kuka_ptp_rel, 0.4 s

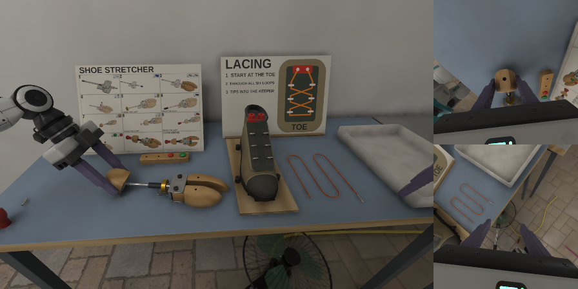R joints 143 78 -120 130 -87 93 104, 387 -352 144, 33 -11 -94, -78 -59 -20, 84. L joints 85 60 -84 77 115 -83 -74, 514 305 33, 0 -48 -88, 100 0 0, 55. Torso joints 242. Base. Head 4 36. Camera 158 7 428, 81 6 -58, 8 -100 0

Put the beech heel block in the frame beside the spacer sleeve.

L: PTP_REL {A1 -6.22, A2 0.81, A3 2.85, A4 -7.51, A5 11.88, A6 0.45, A7 -11.07}
L: GRIP(45.6)
